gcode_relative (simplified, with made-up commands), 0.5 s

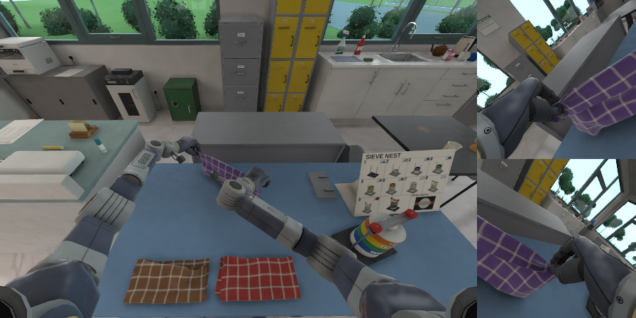R 558 -71 994, 31 -21 -93, 76 -54 37, 0, tips 16 45 122, 22 59 126, 4 59 126, -13 51 122, -28 52 109. L 768 209 973, 34 -24 -91, -75 52 -41, 0, tips 18 -42 125, 22 -54 127, 7 -51 127, -13 -47 122, -28 -49 109. Base. Head 0 44. Camera 117 1 1562, 72 0 -70, 0 -100 0

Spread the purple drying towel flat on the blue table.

T1 G91 G1 X-39.6 Y28.1 Z-29.6 A5.1 B7.8 C0.3 S0.0
T1 M100 (middle) 0.0 -1.1 0.4
T2 G91 G1 X-38.9 Y28.3 Z-26.0 A5.0 B7.9 C0.3 S0.2
